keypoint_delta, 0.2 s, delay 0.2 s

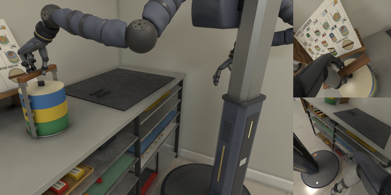R 458 374 1129, 15 92 -36, -97 21 12, 96, tips 15 -12 123, 21 106 124, 4 106 125, -13 107 122, -28 104 102. L -404 214 760, 0 100 0, 99 0 -16, 22, tips 15 -28 124, 24 -64 126, 7 -64 126, -10 -43 56, -22 -42 51. Base. Camera 1253, 0 39 92, 100 0 0

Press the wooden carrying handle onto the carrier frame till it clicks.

R500500500t500500500i500500500m500500500r500500500l500500500 L500508500485501502514501498t502479493i498511496m499511496r500500500l501500500 B500500500
